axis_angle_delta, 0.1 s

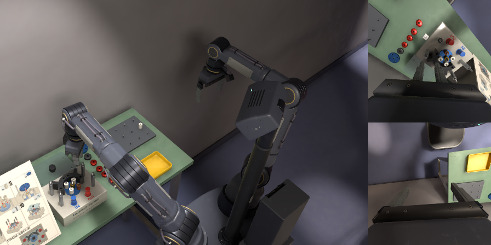R 396 -243 256, 0 0 -100, 0 100 0, 110. L 480 321 169, 1 0 -100, -61 79 -1, 26. Base. Camera -464 889 1479, 46 -54 -71, -67 -73 12

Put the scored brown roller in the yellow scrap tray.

right position: 0.0 0.0 0.0; rotation: -0.65 -0.76 -0.01 0.1
left position: -4.2 3.0 -1.6; rotation: 0.03 0.11 0.99 6.5
base: 0.0 0.0 0.0
